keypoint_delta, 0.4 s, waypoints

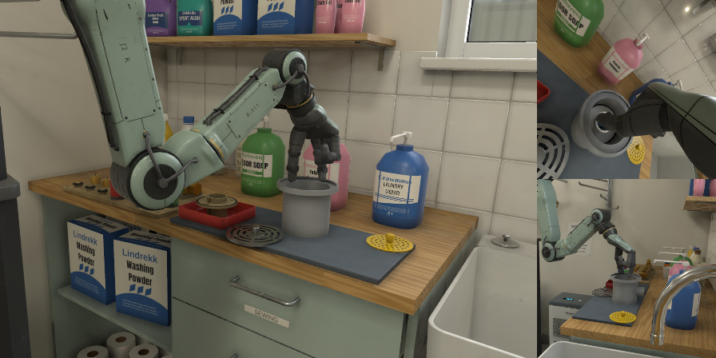R 115 217 981, 14 98 -13, 56 3 83, 8, tips 72 43 142, 20 87 152, 8 52 89, -14 48 79. Camera 1265, 1 23 97, 100 -4 0

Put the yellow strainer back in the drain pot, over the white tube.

R500491500503500504497500496t498502500i500500500m500500500r500500499
